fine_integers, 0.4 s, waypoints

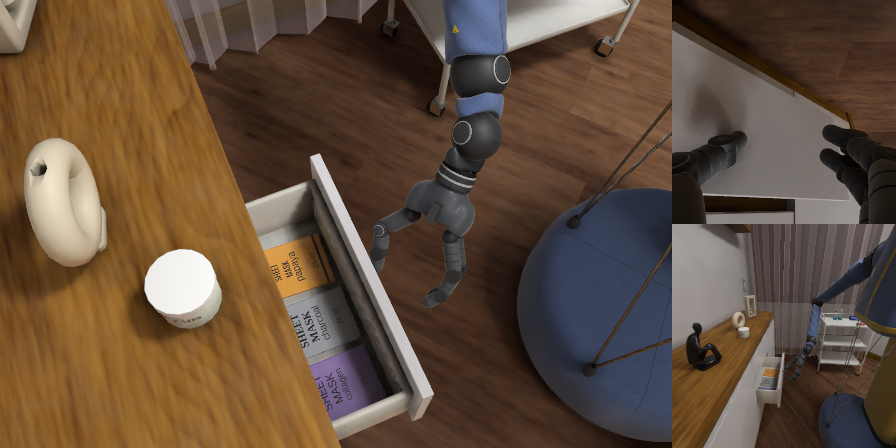R 569 -80 119, 52 46 -72, -66 75 0, 86, tips 0 -54 177, 15 54 178, -15 55 178. Camera 766 289 1127, -10 -44 -89, -97 26 -2
56939,-7953,11862,-8475,22415,3478,8620,0,-5439,17654,1517,5401,17815,-1517,5461,17834

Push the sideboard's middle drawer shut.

66889,-6640,11955,-8534,22403,3478,9078,0,-5840,17656,1517,5407,17810,-1517,5511,17832
